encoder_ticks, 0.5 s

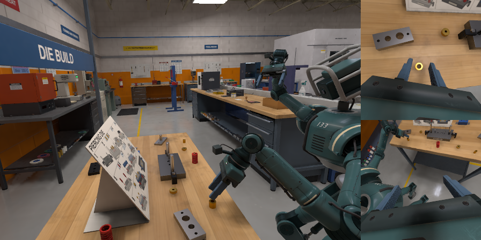R joints 128 55 -58 102 -50 99 18, 306 -175 369, 32 58 -75, 83 -55 -6, 110. L joints 48 55 -19 103 -130 96 28, 546 403 59, 58 10 -81, 16 -99 -1, 42. Torso joints 267. Base. Camera 487 995 445, 26 -94 -23, -97 -26 -4
3505,2676,1392,3210,1483,3175,2254,110,2598,2669,1830,3218,574,3145,2369,42,267,0,0,2048

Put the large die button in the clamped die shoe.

3505,2676,1392,3210,1483,3175,2254,110,2576,2671,1828,3221,565,3127,2376,42,267,0,0,2048
